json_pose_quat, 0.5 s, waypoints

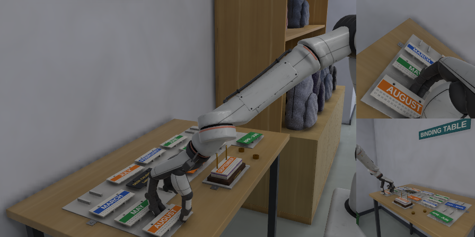R 564 340 22, 0 1 -100, 100 -6 0, 56, tips 21 27 177, 34 104 178, 9 104 178, -14 57 94, -31 56 85. Base. Camera 137 1026 542, 47 -83 -30, -88 -48 -5
{"arm": {"position": [0.564, 0.340, 0.022], "rotation": [0.003, -0.728, -0.685, -0.002], "gripper": 0.056, "thumb": [0.021, 0.027, 0.177], "index": [0.034, 0.104, 0.178], "middle": [0.009, 0.104, 0.178], "ring": [-0.014, 0.057, 0.094], "little": [-0.031, 0.056, 0.085]}, "base": [0.000, 0.000, 0.000]}

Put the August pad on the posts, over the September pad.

{"arm": {"position": [0.564, 0.336, 0.045], "gripper": 0.039, "thumb": [0.022, 0.035, 0.176], "index": [0.033, 0.100, 0.177], "middle": [0.009, 0.101, 0.178], "ring": [-0.014, 0.057, 0.087], "little": [-0.029, 0.057, 0.078]}}
